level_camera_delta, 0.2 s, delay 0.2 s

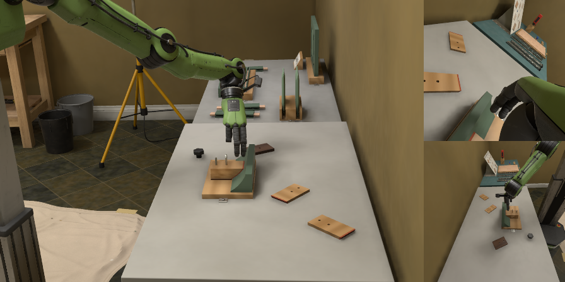R 45 655 1594, -2 100 2, 1 2 -100, 66, tips 15 6 125, 24 87 125, 6 87 125, -10 40 66. Base. Camera 771, -2 37 93, 100 5 0

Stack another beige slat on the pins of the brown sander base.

R593493444502450499501t500500500i500500500m500500500r500500500 B500500500
